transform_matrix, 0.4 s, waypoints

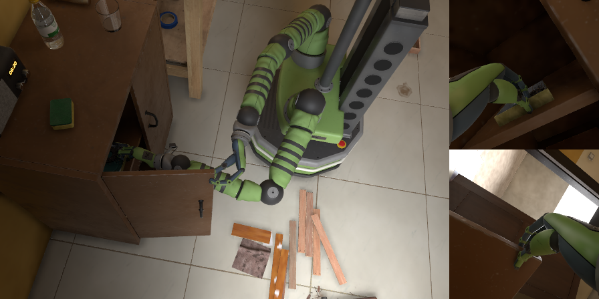R 389 699 825, 71 70 -3, -70 71 0, 20, tips 15 16 147, 23 50 144, 6 51 144. L 768 553 507, 72 -1 -69, -69 1 -72, 13, tips 15 -29 147, 23 -57 144, 6 -57 144. Camera 324 1167 2010, 3 -44 -90, -98 -17 5
right matrix: -0.027 -0.700 0.713 0.389 -0.022 0.714 0.700 0.699 -0.999 0.003 -0.035 0.825; gripper: 0.020; thumb: 0.015 0.016 0.147; index: 0.023 0.050 0.144; middle: 0.006 0.051 0.144
left matrix: -0.012 -0.689 0.724 0.768 -1.000 0.009 -0.008 0.553 -0.001 -0.724 -0.689 0.507; gripper: 0.013; thumb: 0.015 -0.029 0.147; index: 0.023 -0.057 0.144; middle: 0.006 -0.057 0.144

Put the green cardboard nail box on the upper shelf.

right matrix: -0.026 -0.704 0.710 0.389 -0.023 0.710 0.704 0.698 -0.999 0.003 -0.035 0.825; gripper: 0.005; thumb: 0.016 0.033 0.148; index: 0.021 0.039 0.140; middle: 0.005 0.046 0.141
left matrix: -0.012 -0.691 0.723 0.768 -1.000 0.008 -0.008 0.553 -0.001 -0.723 -0.691 0.505; gripper: 0.022; thumb: 0.014 -0.018 0.146; index: 0.023 -0.058 0.144
